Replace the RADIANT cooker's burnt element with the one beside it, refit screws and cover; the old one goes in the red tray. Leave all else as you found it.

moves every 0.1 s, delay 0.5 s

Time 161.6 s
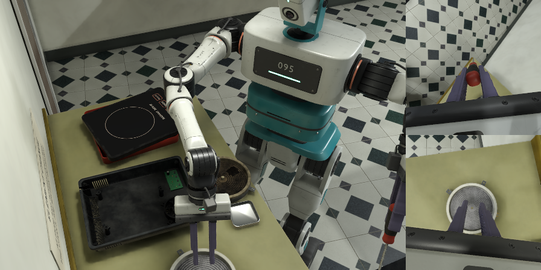C543 R502728381503592461400500494028e486665482 L610694384487588455475453415027e686660435

R501512498
R501515497
R501513497
hold
R500502500
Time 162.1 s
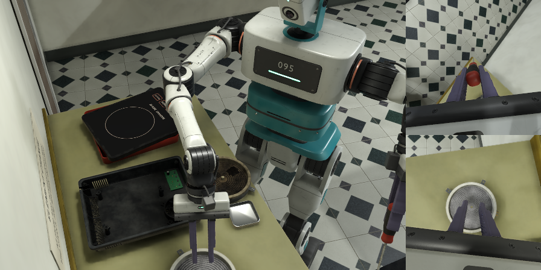C543 R502729381503592460400500494028e486666482 L610694384487588455475453415027e686660435

hold
hold
R500506500
R500514500
R500526500499499500500
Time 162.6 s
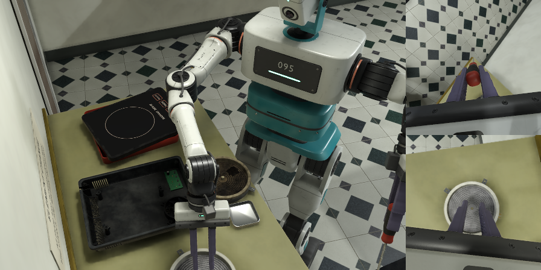C543 R503734380503592460400500494028e487668481 L610695384487588455475453415027e686660435

R500534500
R499532500
R500525500500500500497
R500518501
R501513500
R500507500
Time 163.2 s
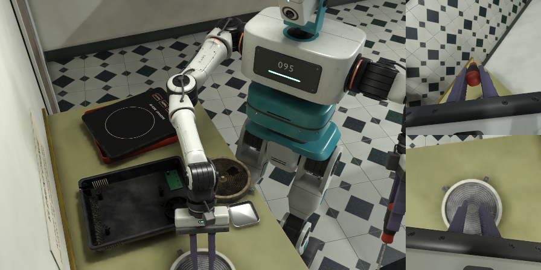C543 R503745380503592460400500493028e488674481 L610695384487588455475453415027e686660435

R500502500
hold
hold
hold
hold
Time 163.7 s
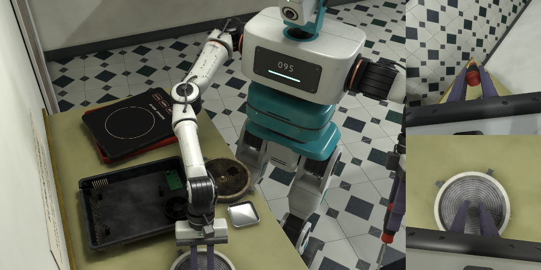C543 R503754380503592460400500493025e491679481 L610695384487588455475453415027e686660435

R500500500500500500474
hold
hold
hold
hold
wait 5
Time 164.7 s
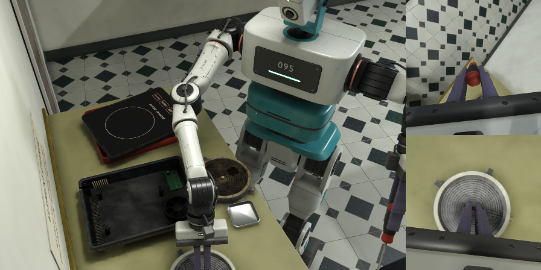C543 R503754380503592460400500493008e491679481 L610695384487588455475453415027e686660435

R500492500
R500482500
R500465499
R498455502500502500500
R488459512500509500500
R477472522500518500500
R469487529500524500500
R467495532500526500500
R467499533500527500500
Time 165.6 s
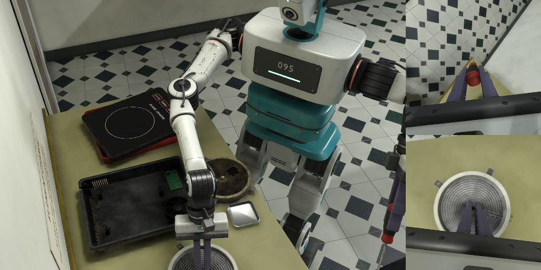C543 R502741381502592460400500494008e487672481 L610695384487588455475453415027e686660435

R467499533500527500500
R467499534500527500500
R467499534500527500500
R467499534500526500500
R468498534500526500500
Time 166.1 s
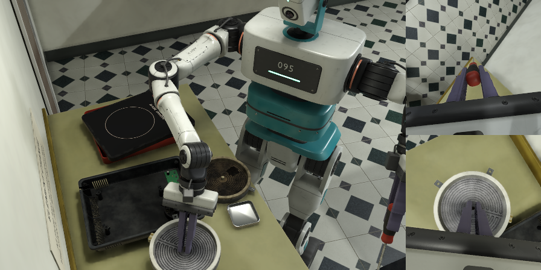C543 R487734396485591463407500537008e472665492 L609695384487588455475453415027e686660435

R468498534500527500500
R468499534501527500500
R469499535501527500500
R470499535500527500500
R470499534500526500500e490498515
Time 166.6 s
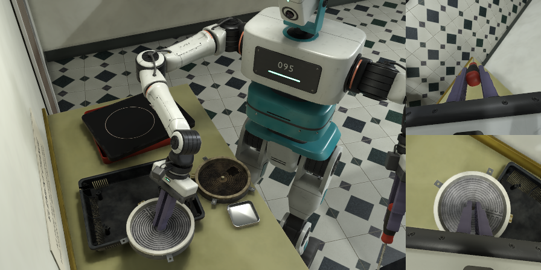C543 R469734415468591474437500578008e463664502 L609695384487588455475453415027e686660435

R472499532500524500500e492498513
R478498525500519500500e494499510
R486498517500513500500e496499507
R494498508e498499503
Re500499500
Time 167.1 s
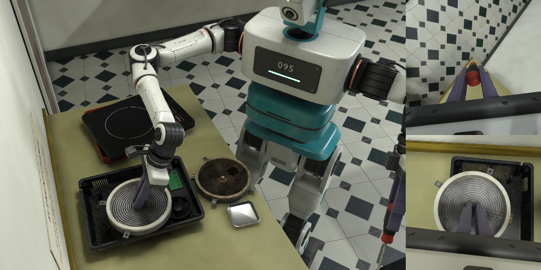C543 R452734434460592494484500599008e457663510 L609695384487588455475453415027e686660435

R500499500
hold
hold
R500504502500501500500
R500510503
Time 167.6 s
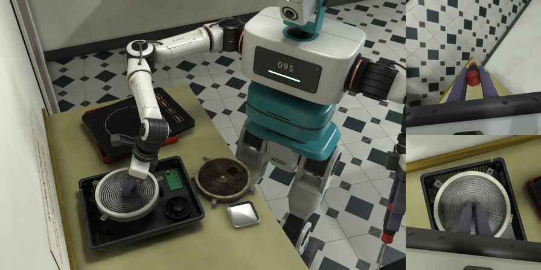C543 R445734442460592502505500600008e455663514 L609695384487588455475453415027e686660435

R499518503500501500500
R500522502
R500518501
R501512499
R501508500
R500506500
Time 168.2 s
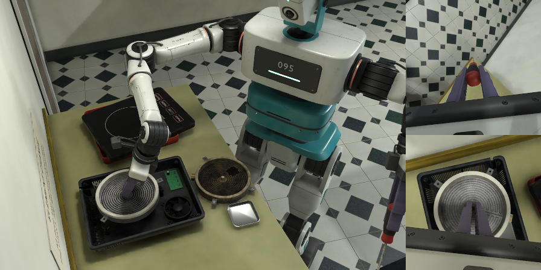C543 R444739443460592502506500600008e455666514 L609695384487588455475453415027e686660435

R500502500
hold
hold
hold
R500500500500500500517
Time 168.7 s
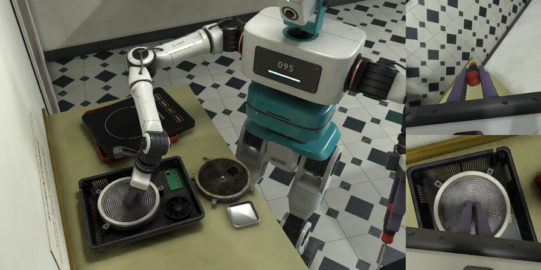C543 R444747443460592502506500600009e456669514 L609695384487588455475453415027e686660435

hold
hold
hold
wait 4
R500492501
R502483501500499500500
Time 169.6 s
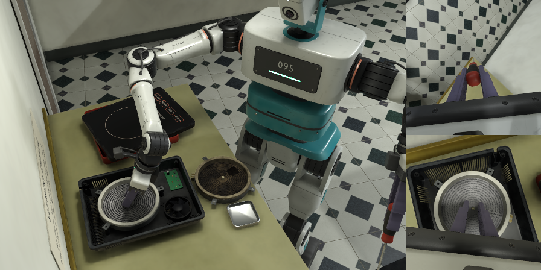C543 R444747443460592502506500600025e456669513 L610695384487588455475453415027e686660435

R510474500501494499500
R522472501502488498500
R537481501502480496500
R548494502502473495497
R552500502501470495500e497496505
R554501502501469496500
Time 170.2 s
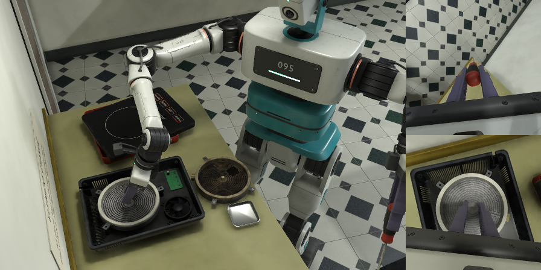C543 R446740443460592501502500600025e455666515 L609695384487588455475453415027e686660435

R554500502501469497500
R554501502500469498500
R553501502499469499500
R554500502498469500500
R553501502497470501497e505499489
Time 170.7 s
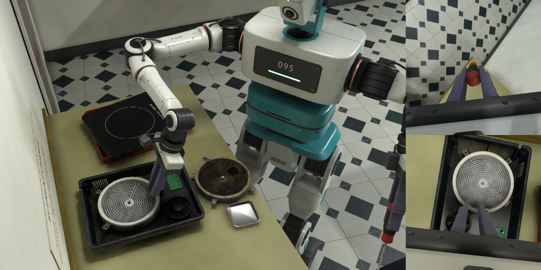C543 R471735444470594486454499589022e454663518 L610694384487588455475453415027e686659435

R549505502497472501500e507501488
R535516501498480501500e506508490 Le499500500
R518527501498490500500e504514494
R506527500499496500500e502515498
R502520500
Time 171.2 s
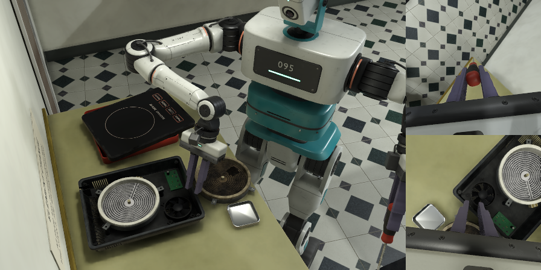C543 R501736445483594469412500548022e455663514 L610695384487588455475453415027e686660435

R500510500
hold
R499500500
hold
R500501500500500500494
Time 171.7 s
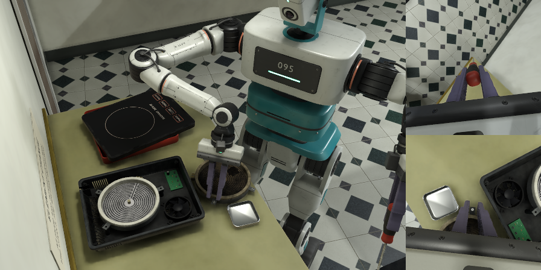C543 R511747445488593464404499529019e458669510 L609694384487588455475453415027e686659434

R499507502
R499513503500501499500
R499513502
R500510501
R500506500
hold
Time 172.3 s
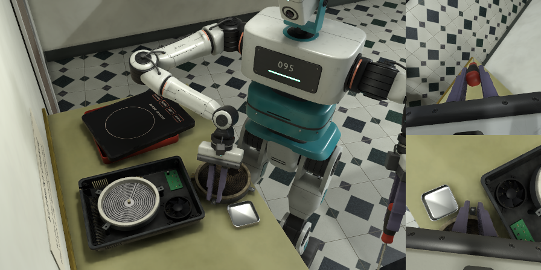C543 R511749445488593464404499529013e458671510 L610695384487588455475453415027e686660435

hold
R500500501500500500495
hold
R500500500500500500495
hold
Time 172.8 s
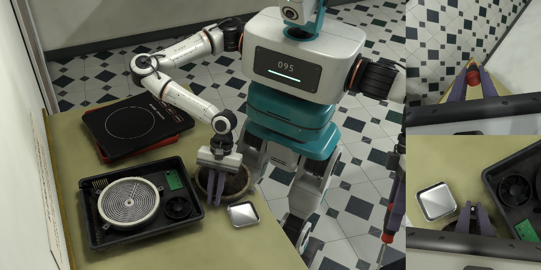C543 R511753446489593464405500530013e458673511 L610695384487588455475453415027e686660435

R500500500500500500497
hold
hold
hold
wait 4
R500496500
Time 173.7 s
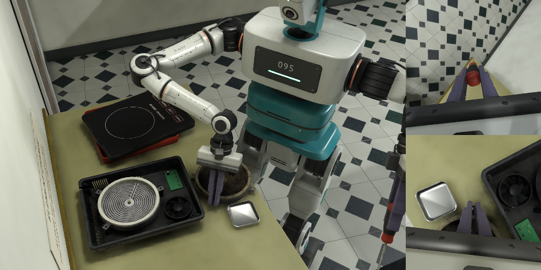C543 R511753446489593464405500530007e458673511 L610695384487588455475453415027e686660435

R500490500
R500483500
R499476500
R493467500501504499500e497479503
R484463500502509498500e495476507
R468475501503517497500e492484514
R453491502505525497500
R447499502505529497500
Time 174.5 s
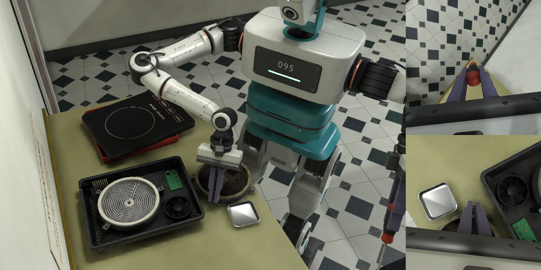C543 R511748446489593464405500530007e457670512 L610695384487588455475453415027e686660435

R447501502504529497500
R447501503503529499500
R446500503502530500500
R447500503502530501500
R447500503502529502500e499498501
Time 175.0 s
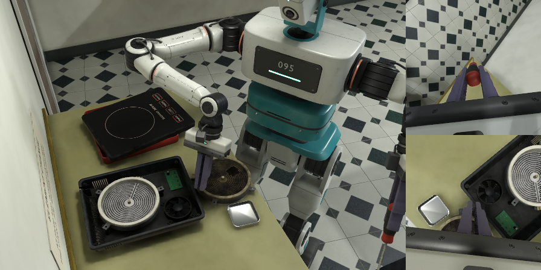C543 R494735447484595473418502558007e453663519 L610695384487588455475453415027e686660435

R447500502501529503500e501496499
R447500502501529504500
R447499502500529505500
R447499502500529505500
R449502502499528506500
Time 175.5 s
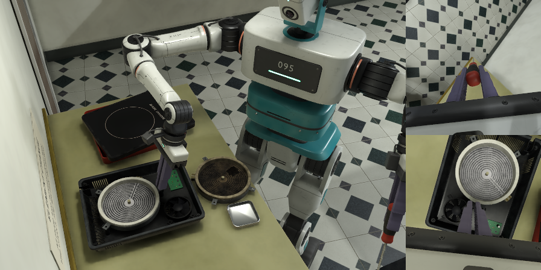C543 R465736448475596490462500593007e451663523 L610694384487588455475453415027e686660435

R455505502499524507500
R473511501499515505500
R490514500
R498510499500500501500
hold
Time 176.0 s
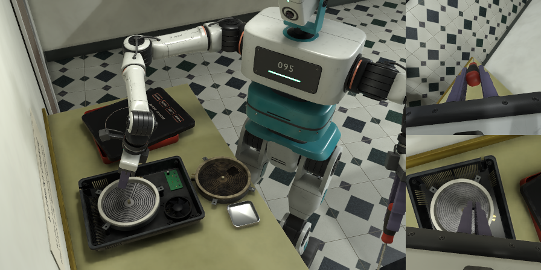C543 R436736450468595508518498598007e453664519 L610694384487588455475453415027e686660434

hold
hold
R494500503
R488501505
R485504506
